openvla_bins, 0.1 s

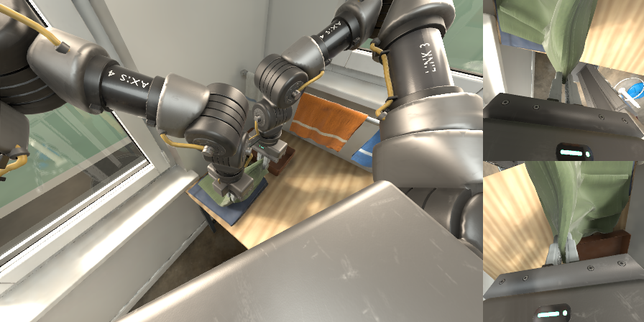R 73 10 554, 0 61 79, -77 -51 39, 9. L -27 99 473, 0 61 80, 77 51 -39, 8. Base. Head -25 53. Camera 723, 0 -61 -79

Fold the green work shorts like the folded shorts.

130 133 130 128 128 128 13 130 132 130 128 128 128 16 128 128 128 128 128
